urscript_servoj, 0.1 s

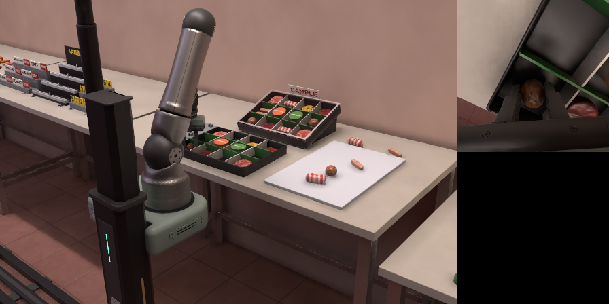R joints 0 26 44 126 -29 39 25, 357 241 25, 0 0 -100, 62 -78 0, 32. Torso joints 487. Base. Camera -831 -1109 762, 66 64 -39, 69 -72 -3
servoj([0.0031, 0.4465, 0.7607, 2.1966, -0.4998, 0.6727, 0.4357])
rq_move(181)
set_torso([0.487])
set_base([0.000, 0.000, 0.0000])

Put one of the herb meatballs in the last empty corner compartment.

rq_move(161)
